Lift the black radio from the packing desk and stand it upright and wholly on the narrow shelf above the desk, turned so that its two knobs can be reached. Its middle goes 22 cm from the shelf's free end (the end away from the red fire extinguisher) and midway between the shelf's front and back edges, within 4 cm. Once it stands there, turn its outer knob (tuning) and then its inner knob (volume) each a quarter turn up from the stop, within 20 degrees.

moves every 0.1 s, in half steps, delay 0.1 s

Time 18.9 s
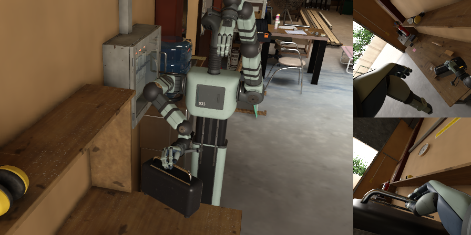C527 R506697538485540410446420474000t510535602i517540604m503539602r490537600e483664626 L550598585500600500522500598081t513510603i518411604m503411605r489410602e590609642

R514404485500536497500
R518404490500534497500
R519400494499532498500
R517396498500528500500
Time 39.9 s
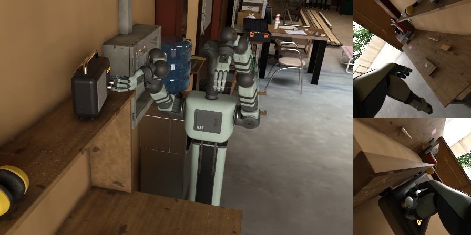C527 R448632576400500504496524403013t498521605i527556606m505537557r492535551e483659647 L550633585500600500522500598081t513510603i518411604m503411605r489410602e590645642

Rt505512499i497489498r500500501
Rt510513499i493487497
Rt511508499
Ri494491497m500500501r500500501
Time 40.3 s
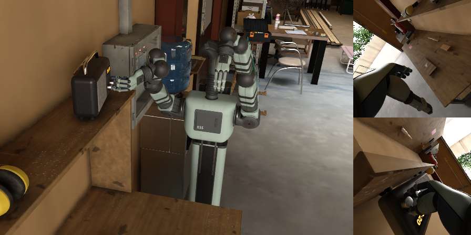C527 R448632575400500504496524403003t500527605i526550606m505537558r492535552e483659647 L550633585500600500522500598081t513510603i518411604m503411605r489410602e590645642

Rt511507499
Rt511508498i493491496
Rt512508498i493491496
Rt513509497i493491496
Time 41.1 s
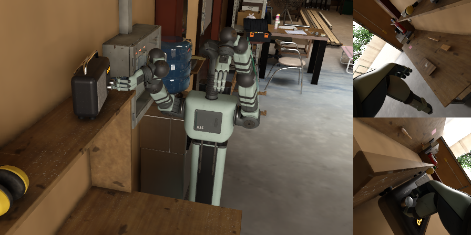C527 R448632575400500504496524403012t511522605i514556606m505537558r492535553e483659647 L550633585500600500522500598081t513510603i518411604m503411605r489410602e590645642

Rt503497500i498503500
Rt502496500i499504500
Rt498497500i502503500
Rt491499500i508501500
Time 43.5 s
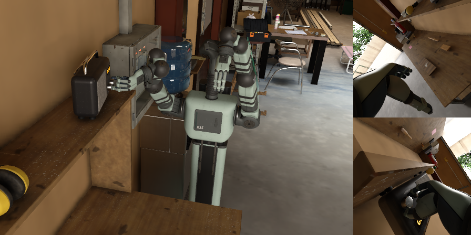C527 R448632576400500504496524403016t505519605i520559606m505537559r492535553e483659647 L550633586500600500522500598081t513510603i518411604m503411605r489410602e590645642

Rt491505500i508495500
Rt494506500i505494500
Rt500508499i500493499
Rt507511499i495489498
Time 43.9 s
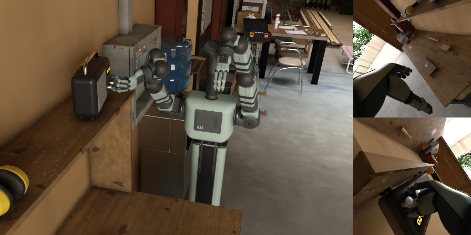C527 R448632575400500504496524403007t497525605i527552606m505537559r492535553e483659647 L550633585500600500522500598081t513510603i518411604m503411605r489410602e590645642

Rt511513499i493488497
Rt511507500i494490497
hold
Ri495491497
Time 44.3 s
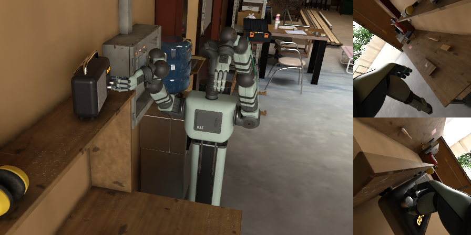C527 R448632575400500504496524403004t500527605i525550606m505537559r492535553e483659647 L550633585500600500522500598081t513510603i518411604m503411605r489410602e590645642

hold
hold
hold
Rt510508499
hold
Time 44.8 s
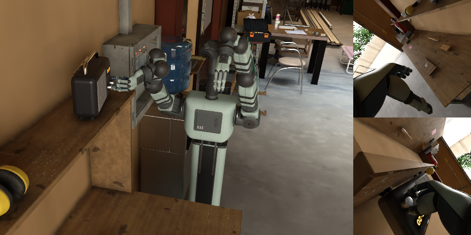C527 R448632575400500504496524403004t500527605i525551606m505537559r492535553e483659647 L550633585500600500522500598081t513510603i518411604m503411605r489410602e590645642

hold
Rt507510498i495490496
Rt502504500i498496498
Rt497498500i502502499
Rt498496500i503504500
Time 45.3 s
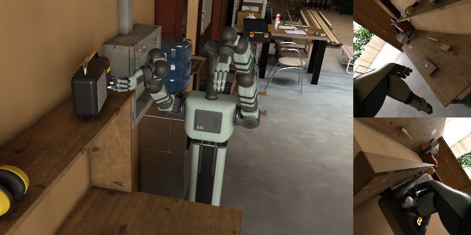C527 R448633575400500504496524403005t499526604i525552605m505537559r492535553e483659647 L550633585500600500522500598081t513510603i518411604m503411605r489410602e590645642

Rt501494500i499505500
Rt507493500i493507500
Rt512493500i488506500
Rt512495500i489504500
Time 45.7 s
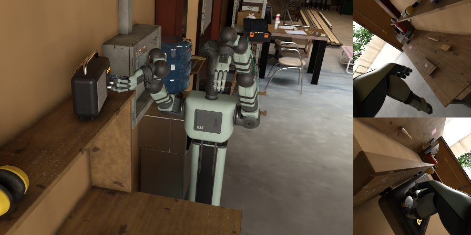C527 R448632576400500504496524403016t505519605i520559605m505537559r492535553e483659647 L550633586500600500522500598081t513510603i518411604m503411605r489410602e590645642

Rt499501500i501500500m500500501
Rt503500500i497501500m500500504r500499502
Rt503500500r500499503
Rt505498500
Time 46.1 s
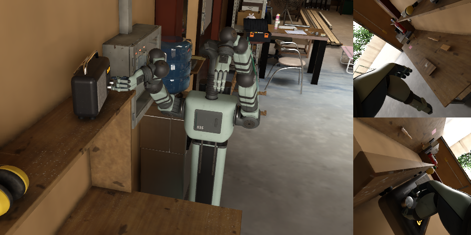C527 R448632576400500504496524403018t511518605i514561605m505537562r492534554e483659647 L550633585500600500522500598081t513510603i518411604m503411605r489410602e590645642

R510498505t502495500i498505500m500500501
R517498501
R528496492493500501500
R534494478484502500500
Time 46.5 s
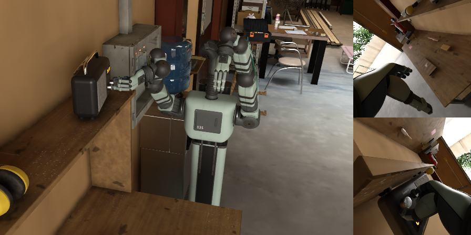C527 R451632575400500504496522403025t512514605i513565605m505537563r492534556e485659646 L550633586500600500522500598081t513510603i518411604m503411605r489410602e590645642

R530494461482502500500
R521494451483500499500
R510496457490500501500e534502487
R505496472e532500491
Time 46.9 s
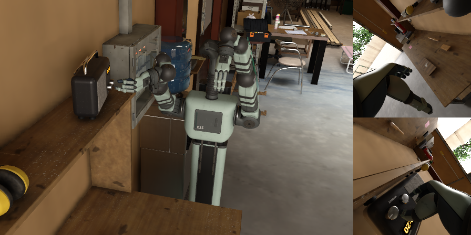C527 R455632565400501506495512401025t512513605i512566605m505537563r492534556e491659643 L550633585500600500522500598081t513510603i518411604m503411605r489410602e590645642

Re519500494
R503496500498498501500
hold
hold
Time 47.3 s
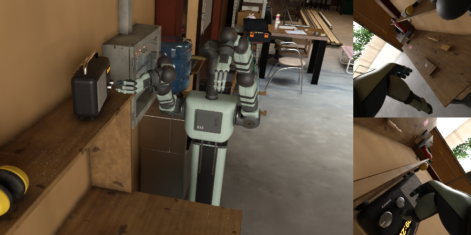C527 R455631564400500505495511401025t512513605i512566605m505537563r492534556e493659643 L550633586500600500522500598081t513510603i518411604m503411605r489410602e590644642

hold
hold
R500502506t500503500i500496500
R495504507t501509499i501492499m500500499r500500499e498500501
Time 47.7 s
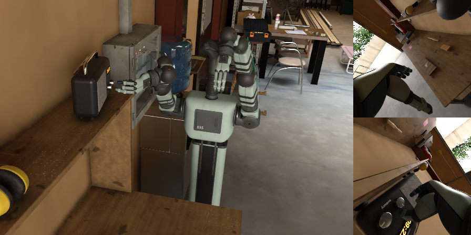C527 R455631564400500505495511401024t512514605i512565605m505537563r492534556e493659643 L550633585500600500522500598081t513510603i518411604m503411605r489410602e590644642

R487506506t500503500i500499500m500499500r500500499e496500501
R484506506i499500500m500499500r500501500e493500501
R481504506i500501500m500500501r500500501e491502502
R483502504e496502501
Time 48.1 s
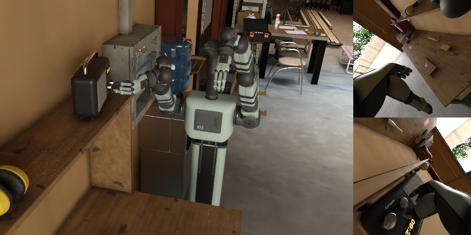C527 R452632564400500505495511401019t513517605i512562605m505536562r492534555e491659644 L550633585500600500522500598081t513510603i518411604m503411605r489410602e590644642

R485500505e498500501
R487500503
R490498503
Re506500500
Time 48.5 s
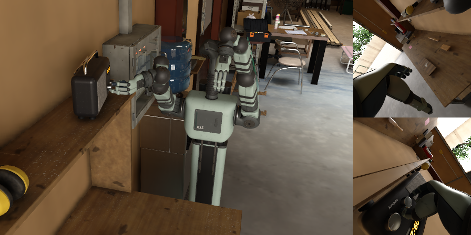C527 R448632564400500505495511401019t513517605i513562605m505536563r492534556e490659644 L550633585500600500522500598081t513510603i518411604m503411605r489410602e590644642

R498498504
hold
hold
hold
Rt500503500
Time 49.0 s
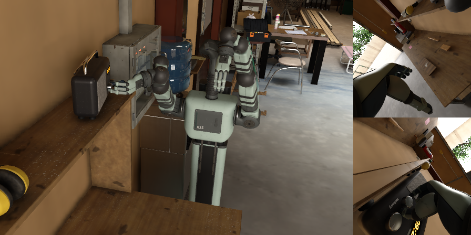C527 R448632564400500505495511401019t513517605i513562605m505536563r492534556e491658644 L550633585500600500522500598081t513510603i518411604m503411605r489410602e590644642

Rt500506500i500496500
hold
Rt500505500i500496500
Rt500500499i500496500
Rt500503499i500497499m500500499r500500499
Rt501508498i501494498m500500498r500500498
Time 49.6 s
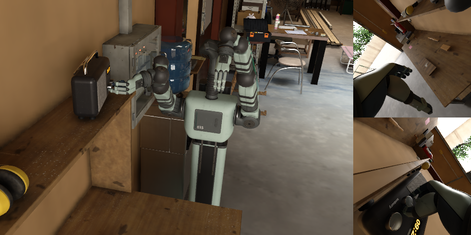C527 R448632564400500505495511401013t513522604i513558605m505536562r492534555e491658644 L550633585500600500522500598081t513510603i518411604m503411605r489410602e590644642

Rt501512497i501490497m500500497r500500497
Rm500500497
Rm500500497r500500498
R503500503m500500497r500500498
Rr500500498
Rm500500497r500500498
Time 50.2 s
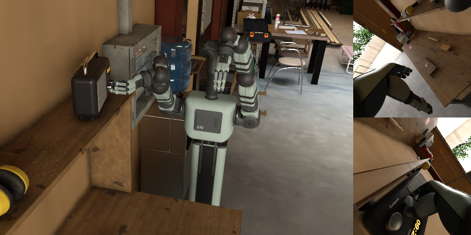C527 R448632564400500505495511401011t512523604i513558605m505537557r492534551e491658644 L550633586500600500522500598081t513510603i518411604m503411605r489410602e590644642

hold
Rm500500498r500500498
Rm500500498r500500498
hold
hold
Rm500501499r500501499
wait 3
Rr500501499
hold
hold
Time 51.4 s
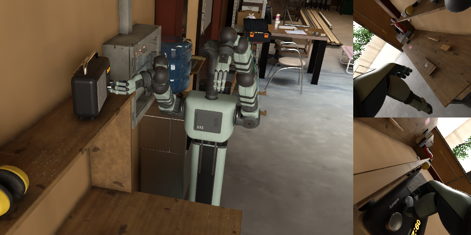C527 R448632564400500505495511401012t512523604i513558605m505538553r492536547e491658644 L550633586500600500522500598081t513510603i518411604m503411605r489410602e590644642

Rt501506499i501495499m500500501r500499501
Rt500496500i500504500m500500502r500499502
Rt498495500i501505500r500499503
Rt493497500i506503500m500500502
Rt488502500i512498500m500500502r500500502
Rt486507500i514494500
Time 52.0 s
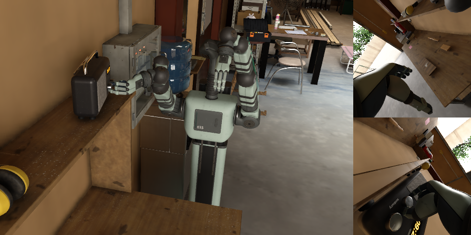C527 R448632564400500505495511401018t508519604i517562605m505538556r492534550e491658644 L550633585500600500522500598081t513510603i518411604m503411605r489410602e590644642

Rt490508500i509492500m500500502r500500502
Rt499510500i502491499
Rt507512499i495489498
Rt511513498i493488496
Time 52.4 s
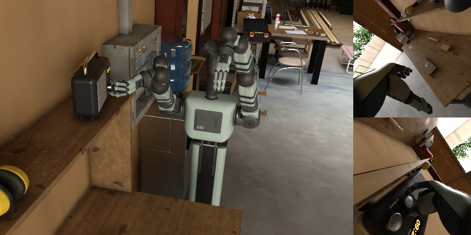C527 R448632564400500505495511401004t498528605i527552604m505538558r492534552e491658644 L550633585500600500522500598081t513510603i518411604m503411605r489410602e590644642

Rt511507499i494491497m500500501
Ri494492497
Rt511507499i494492497
Rt512507498i494492497
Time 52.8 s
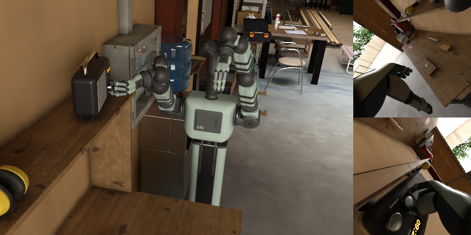C527 R448632564400500505495511401004t500528604i524552605m505537558r492534552e491658644 L550633585500600500522500598081t513510603i518411604m503411605r489410602e590644642

Rt513509497i494492496r500500501
Rt513510496i494491496
Rt512511496i494490496
Ri495489497
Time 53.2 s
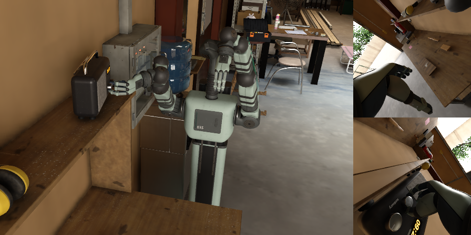C527 R448632564400500505495511401010t507524604i518556605m505538559r492534553e491658644 L550633585500600500522500598081t513510603i518411604m503411605r489410602e590644642

Rt509513496
Rt504500500i498502500
Rt503496500i499505500
Rt501496500
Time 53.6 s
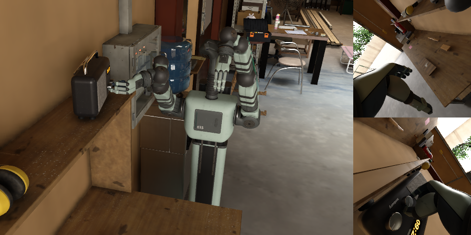C527 R448632564400500505495511401013t513522604i513558605m505538559r492534553e491658644 L550633586500600500522500598081t513510603i518411604m503411605r489410602e590644642

Rt496497500i503503500
Rt489501500i510499500
Rt484505500i514495500
Rt486508500i513493500
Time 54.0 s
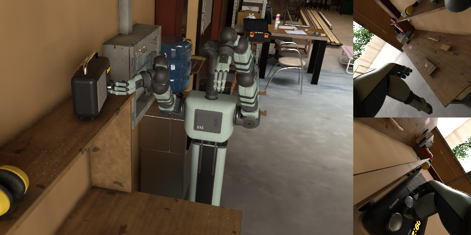C527 R448632564400500505495511401017t506520605i519561605m505538559r492534553e491658644 L550633585500600500522500598081t513510603i518411604m503411605r489410602e590644642

Rt495509499i506492499
Rt504511499i498490498
Rt510513499i493487497
Rt511508500i494491498
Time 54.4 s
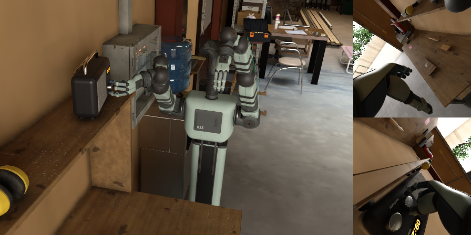C527 R448632564400500505495511401002t499529604i527552604m505538559r492534553e491658644 L550633586500600500522500598081t513510603i518411604m503411605r489410602e590644642

hold
Rt510507499i494492497
Rt510507498
Rt510508498
